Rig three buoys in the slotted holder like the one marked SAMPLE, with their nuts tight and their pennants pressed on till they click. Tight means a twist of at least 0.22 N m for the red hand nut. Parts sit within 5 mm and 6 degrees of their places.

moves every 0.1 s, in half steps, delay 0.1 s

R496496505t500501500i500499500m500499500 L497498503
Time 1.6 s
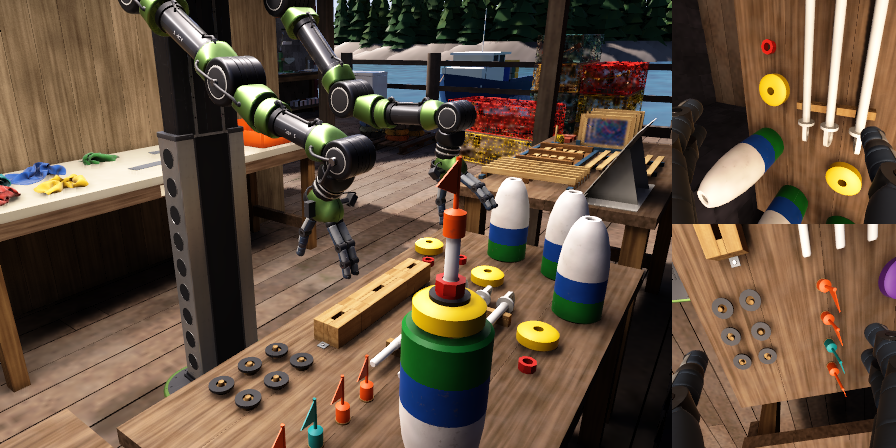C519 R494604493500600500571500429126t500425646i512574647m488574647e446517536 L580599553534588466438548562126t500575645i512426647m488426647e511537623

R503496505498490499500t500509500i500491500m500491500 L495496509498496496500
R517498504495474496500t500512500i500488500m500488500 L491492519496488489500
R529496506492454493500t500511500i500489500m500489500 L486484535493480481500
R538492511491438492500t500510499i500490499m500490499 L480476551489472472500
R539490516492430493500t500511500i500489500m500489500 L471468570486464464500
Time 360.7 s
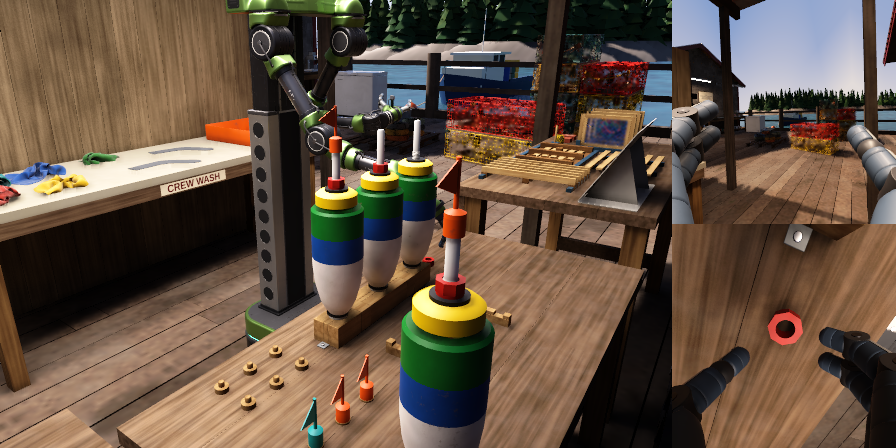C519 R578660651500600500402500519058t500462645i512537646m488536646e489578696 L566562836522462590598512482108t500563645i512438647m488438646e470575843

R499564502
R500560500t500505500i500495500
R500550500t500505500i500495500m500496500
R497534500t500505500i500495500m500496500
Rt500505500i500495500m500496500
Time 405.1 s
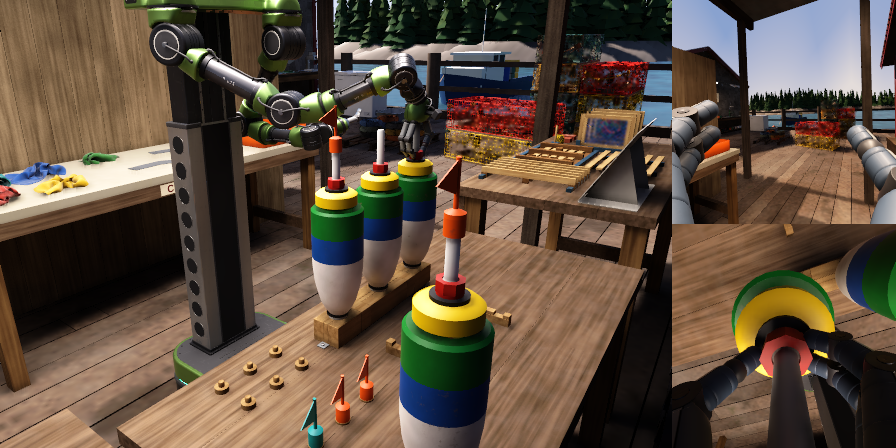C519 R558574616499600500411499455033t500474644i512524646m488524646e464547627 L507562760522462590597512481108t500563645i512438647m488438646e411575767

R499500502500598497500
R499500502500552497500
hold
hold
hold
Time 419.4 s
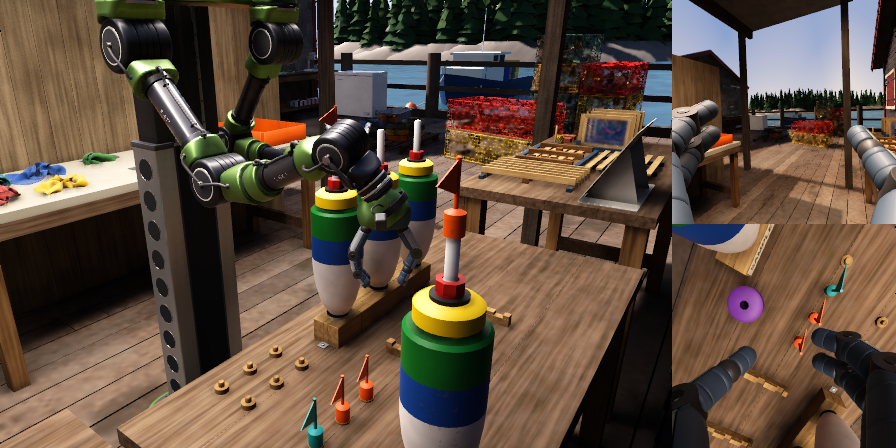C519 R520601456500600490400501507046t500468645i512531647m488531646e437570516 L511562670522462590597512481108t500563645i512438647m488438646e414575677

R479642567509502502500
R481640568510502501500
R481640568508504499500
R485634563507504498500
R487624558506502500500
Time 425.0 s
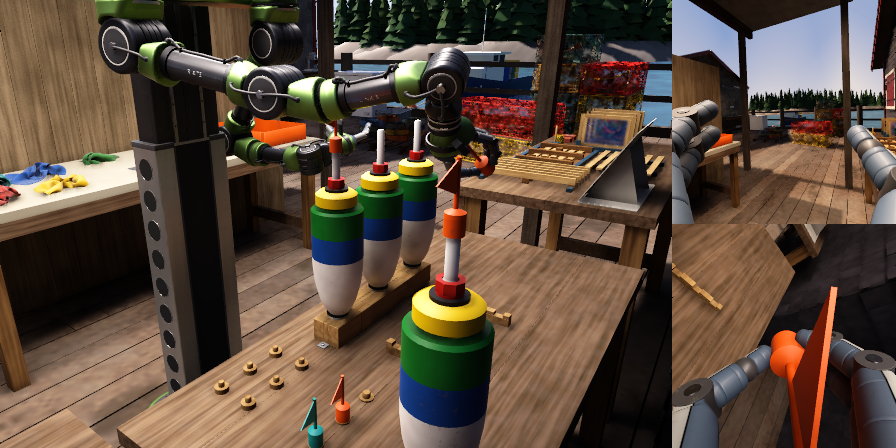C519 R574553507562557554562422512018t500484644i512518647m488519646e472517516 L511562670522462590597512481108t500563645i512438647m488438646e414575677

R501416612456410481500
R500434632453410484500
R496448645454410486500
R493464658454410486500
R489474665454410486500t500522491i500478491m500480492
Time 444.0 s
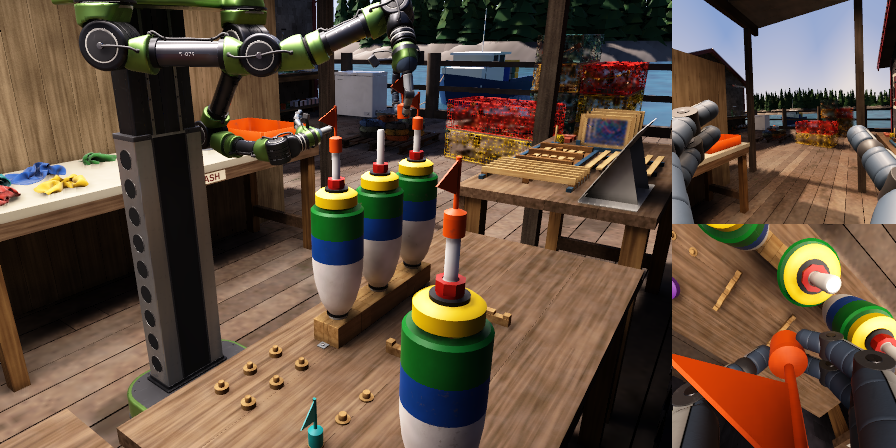C519 R538538571502600501487499599018t500483645i512518647m488518646e450506592 L480562708522462590597512481108t500563645i512438647m488438646e382575716

B471506500
R501502493500500500500 B484504500
hold
hold
hold
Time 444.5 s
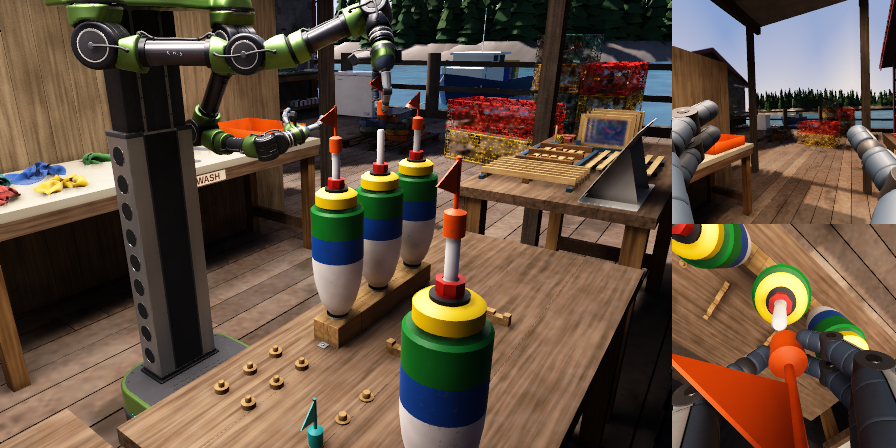C519 R531537580502600501487500599018t500483645i512518647m488518646e445506598 L473562716522462590597512481108t500563645i512438647m488438646e377575723

hold
hold
hold
hold
hold
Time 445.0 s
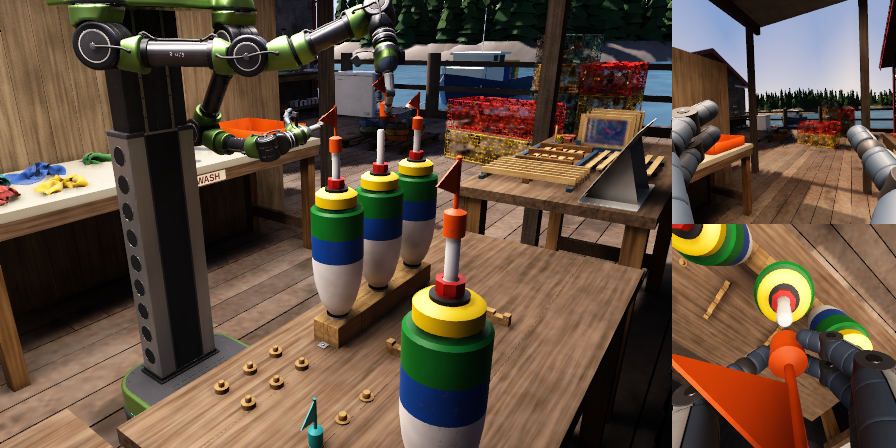C519 R531538579502600501487499599018t500483645i512518647m488518646e445506599 L473562716522462590598512481108t500563645i512438647m488438646e376575723

hold
hold
hold
hold
R489514498506496500500
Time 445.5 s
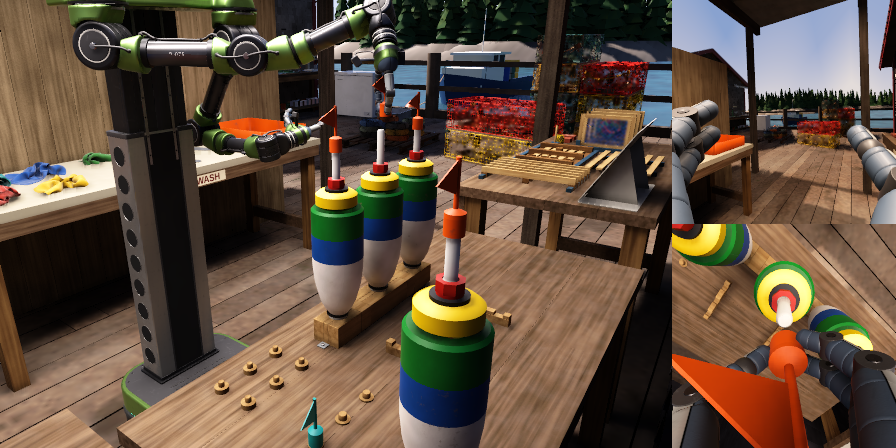C519 R532538579502600501487499599018t500483645i512518647m488518646e445506598 L473562715522462590597512481108t500563645i512438647m488438646e377575723

R483532496510492501500
R484542491
R490538494504496501500
R494528498
R496522502
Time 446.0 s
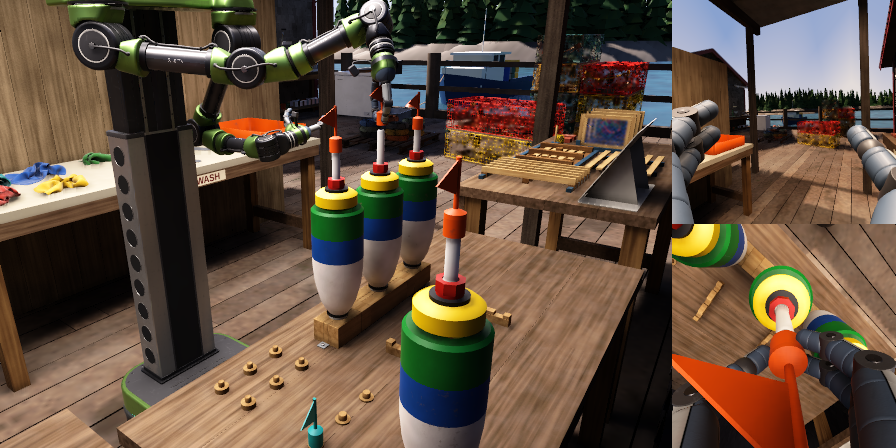C519 R530545578501600506483495598018t500483645i512518647m488518646e444515597 L473562715522462590597512481108t500563645i512438647m488438646e377575723

R496516502
R496520502
R496532499
R496542499t500519492i500479491m500482492
R496542499
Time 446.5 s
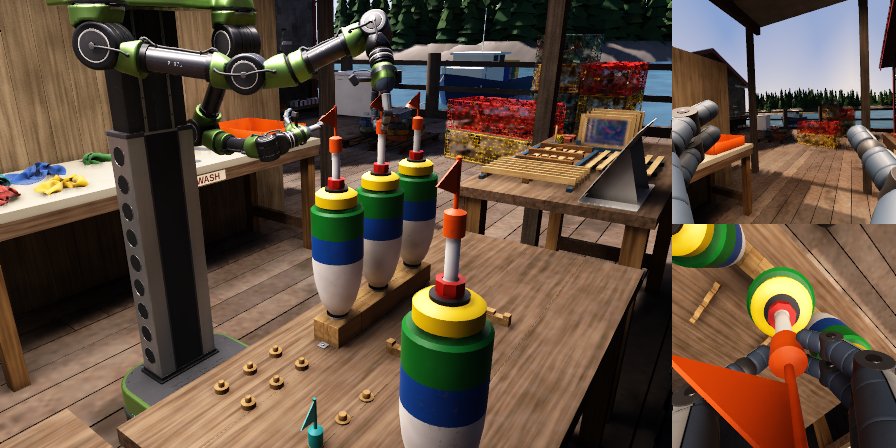C519 R530551578501600506483495598018t500483645i512518647m488518646e443519597 L473562716522462590597512481108t500563645i512438647m488438646e377575723

R496536502
R496532502t500523491i500478491m500481492
Rt500528486i500477491m500481493
R498526499502500501500t500531484i500476490m500479492
hold
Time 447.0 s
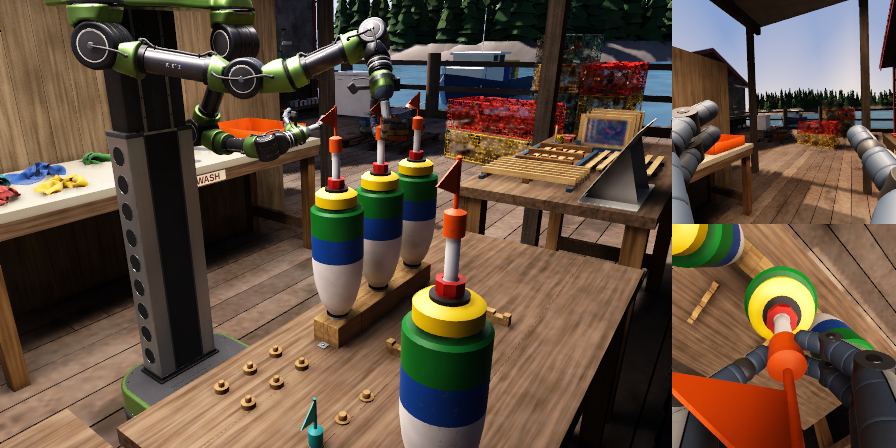C519 R529554578503600505483495598018t500482645i512517646m488517645e443521597 L473562716522462590598512481108t500563645i512438647m488438646e377575723

hold
Ri500475490
R498524499
R498516499
R498508499
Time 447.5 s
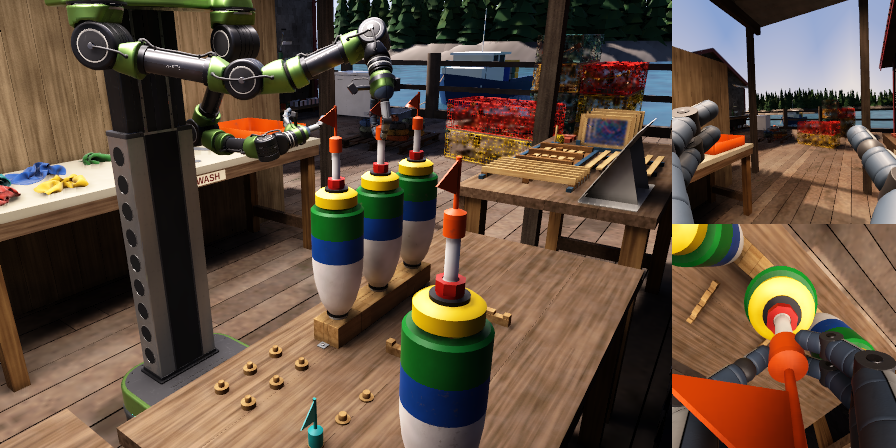C519 R530554578503600506483495598018t500483644i512517646m488517645e443521596 L473562716522462590598512481108t500563645i512438647m488438646e377575723

R498500499
R498494499
R497494500
hold
Rt500525488i500478491m500482493
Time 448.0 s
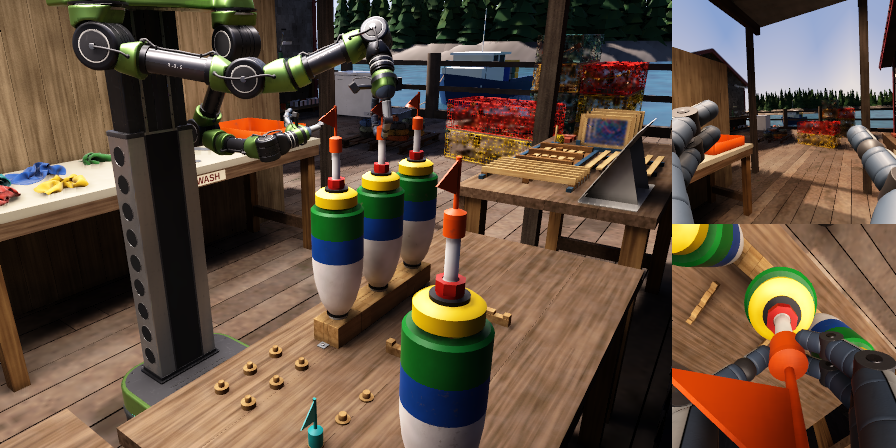C519 R530553578501600506483494598018t500483644i512518646m488517646e443520596 L474562716522462590597512481108t500563645i512438647m488438646e377575723

R494494500t500522491i500481493m500484495
hold
Rt500518493i500485495m500487496
Rt500506497i500494498m500495498
R497496500498498499500t500499500i500501500m500501500
Rt500498500i500502500m500502500
R494492500500500500500t500498500i500503500m500503500
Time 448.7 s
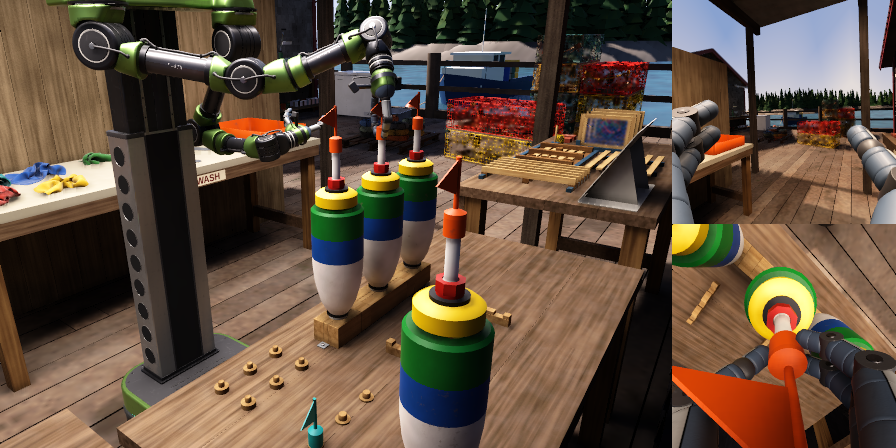C519 R530553578502600506483495598022t500480645i512519647m488519646e443521597 L473562716522462590597512481108t500563645i512438647m488438646e377575723

R496464499t500497500i500504500m500504500
R496432499t500494500i500507500m500506500
R496408499
R494400500i500503499
R494396500t500490500i500509499m500510500
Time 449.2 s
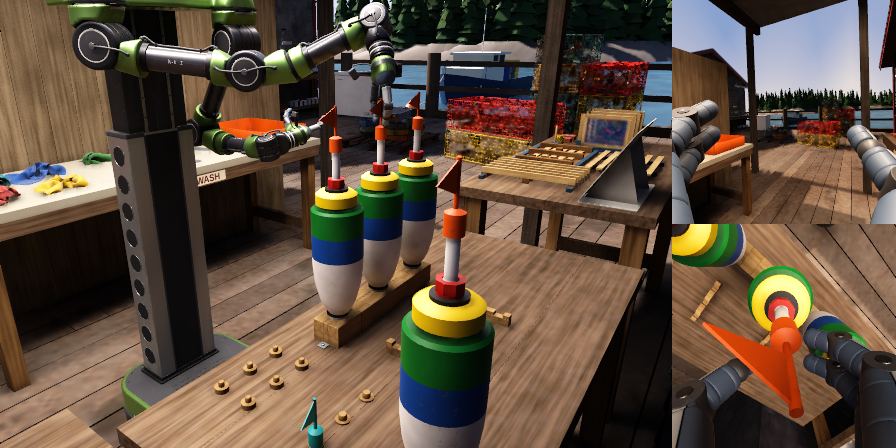C519 R530541578502600506483494598034t500474645i512526647m488525646e444511596 L473562716522462590597512481108t500563645i512438647m488438646e377575723

R496396499t500482500i500516499m500517500
R496404499t500475500i500524500m500524500
R496418499t500474500i500526500m500526500
R494448500m500519500
Rt500490500
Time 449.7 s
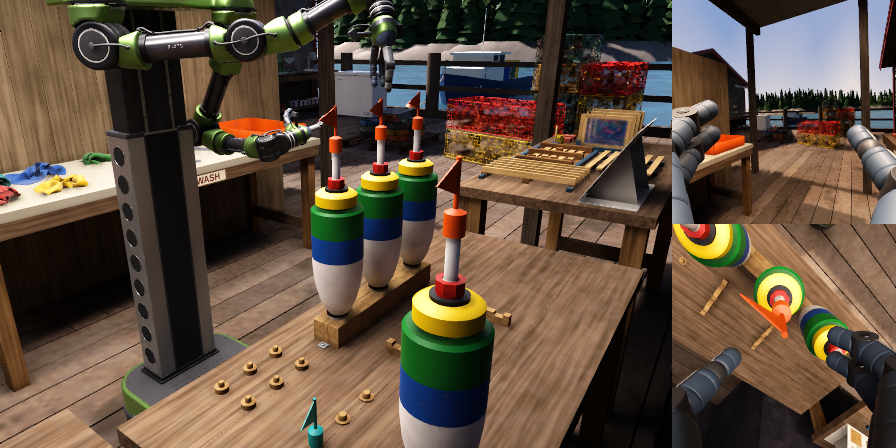C519 R530520578502600506483494598088t500447646i512552647m488551647e445493596 L473562716522462590597512481108t500563645i512438647m488438646e377575723

hold
R497498500
hold
hold
hold
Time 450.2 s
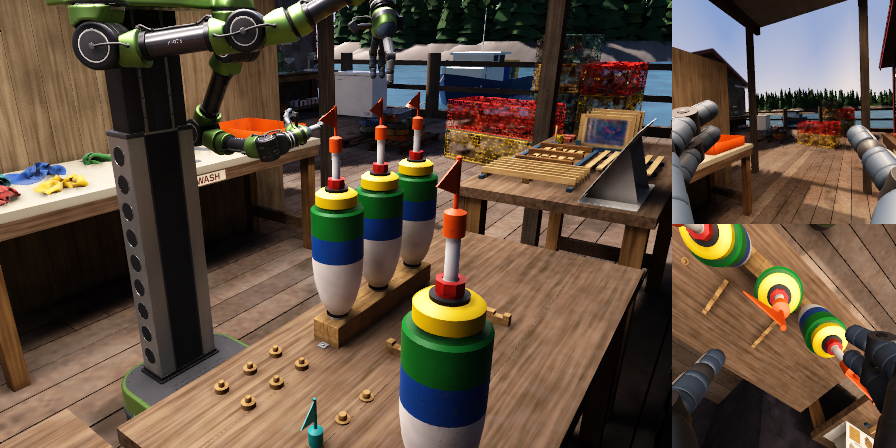C519 R530518578501600506483494598100t500441646i512558646m488558647e445492597 L473562716522462590597512481108t500563645i512438647m488438646e377575723

hold
hold
hold
hold
hold
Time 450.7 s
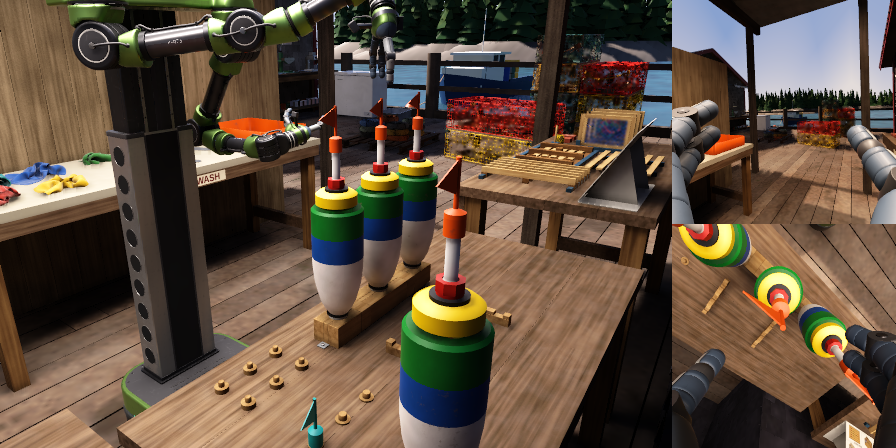C519 R530518578502600506483494598100t500441646i512558646m488558647e445492597 L473562716522462590597512481108t500563645i512438647m488438646e377575723

hold
hold
hold
hold
hold
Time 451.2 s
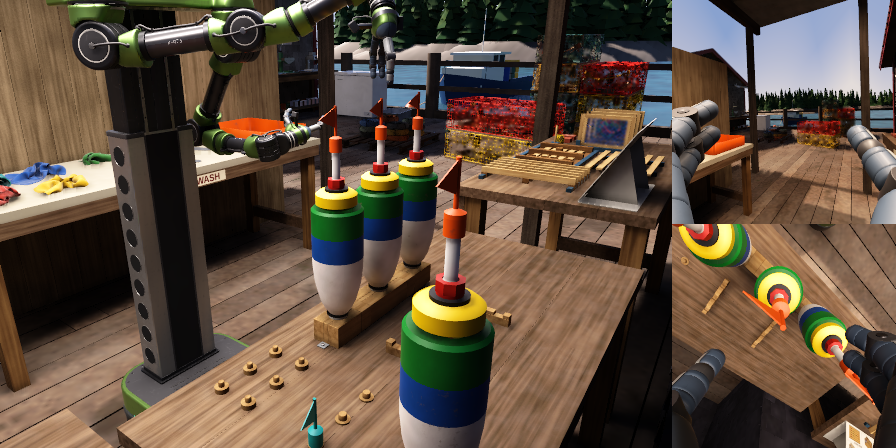C519 R530518578502600506483494598100t500441646i512558646m488558647e445492597 L473562716522462590597512481108t500563645i512438647m488438646e377575723

done
